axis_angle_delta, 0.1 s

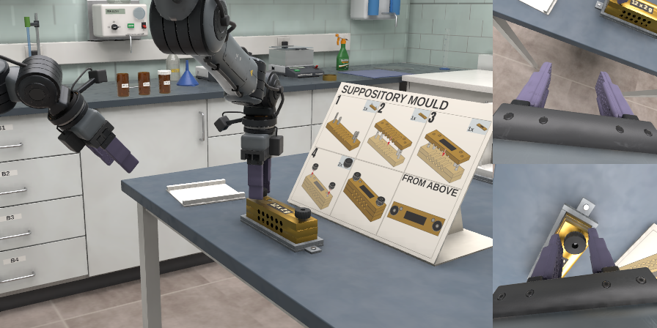R 536 -103 69, 0 -1 -100, 97 26 0, 37. L 302 56 160, 64 -17 -74, -26 -97 0, 64. Base. Camera -487 -761 438, 80 54 -25, 56 -83 0

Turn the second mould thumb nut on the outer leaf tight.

right position: 0.0 0.0 0.1; rotation: 0.03 -0.01 1.00 25.0
left position: 0.0 0.0 0.0
base: 0.0 0.0 0.0
